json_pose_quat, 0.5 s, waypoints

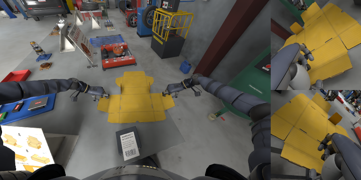R 539 -253 855, 1 14 -99, 5 99 14, 31, tips 16 14 107, 16 78 108, 6 43 75, -10 40 66, -21 39 59. L 516 243 852, 3 -15 -99, -15 98 -15, 33, tips 15 -13 108, 16 -78 108, 6 -43 74, -9 -40 66, -21 -40 59. Base. Head 0 49. Camera 124 1 1414, 66 0 -75, 0 -100 0
{"right": {"position": [0.539, -0.253, 0.855], "rotation": [0.005, 0.025, 0.997, 0.070], "gripper": 0.031, "thumb": [0.016, 0.014, 0.107], "index": [0.016, 0.078, 0.108], "middle": [0.006, 0.043, 0.075], "ring": [-0.010, 0.040, 0.066], "little": [-0.021, 0.039, 0.059]}, "left": {"position": [0.516, 0.243, 0.852], "rotation": [0.011, -0.075, 0.994, -0.074], "gripper": 0.033, "thumb": [0.015, -0.013, 0.108], "index": [0.016, -0.078, 0.108], "middle": [0.006, -0.043, 0.074], "ring": [-0.009, -0.040, 0.066], "little": [-0.021, -0.040, 0.059]}, "base": [0.000, 0.000, 0.000], "head": [0.000, 0.856]}

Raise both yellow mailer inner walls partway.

{"right": {"position": [0.540, -0.184, 0.857], "rotation": [-0.001, 0.020, 0.997, 0.078], "gripper": 0.024, "thumb": [0.016, 0.020, 0.104], "ring": [-0.010, 0.041, 0.065]}, "left": {"position": [0.522, 0.175, 0.856], "rotation": [0.004, -0.070, 0.994, -0.081], "gripper": 0.023, "thumb": [0.016, -0.022, 0.104], "ring": [-0.010, -0.040, 0.065]}}
